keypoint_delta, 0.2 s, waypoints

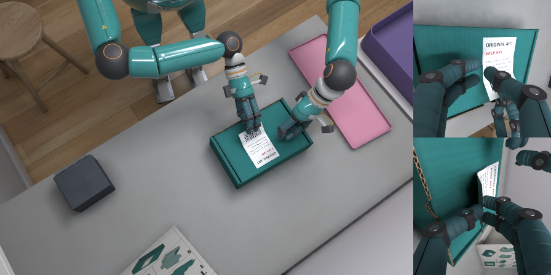R 136 1022 345, 28 52 -81, 32 -84 -43, 0, tips 0 -6 144, 12 6 146, -12 6 146. L 226 1002 320, -38 86 -32, -76 -50 -41, 3, tips 0 11 145, 12 -10 146, -12 -10 146. Base. Camera 1948, 1 96 29, 100 -1 0

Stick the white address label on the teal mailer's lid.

R500500500t500512495i500481489m500482489 L492503495496498497503502501t500500500i500500499m500501499 B500500500
